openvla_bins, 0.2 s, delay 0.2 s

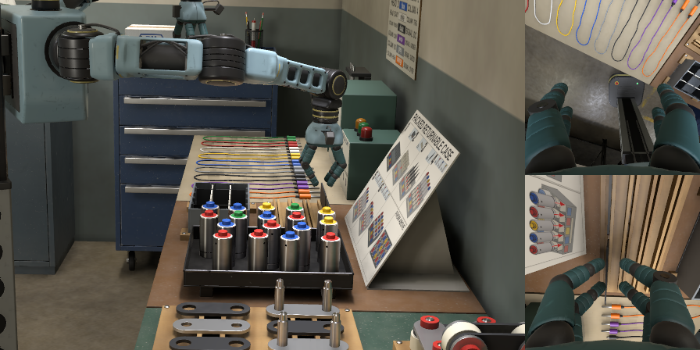R 136 8 1954, -4 97 26, -99 -2 -10, 18, tips 19 -17 131, 19 17 131, -19 17 131, -19 -17 131. L -188 -320 2228, -3 97 26, 44 24 -86, 112, tips 19 66 131, 19 -66 131, -19 -66 131, -19 66 131. Base. Camera 603, 3 -97 -26

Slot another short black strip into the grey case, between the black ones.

128 129 128 129 127 128 41 128 128 128 128 128 128 128 128 128 128 128 128 128 128 128 128 128 128 255 128 128 128 128 128 128 128 128 128 128 128 128 128 128 128
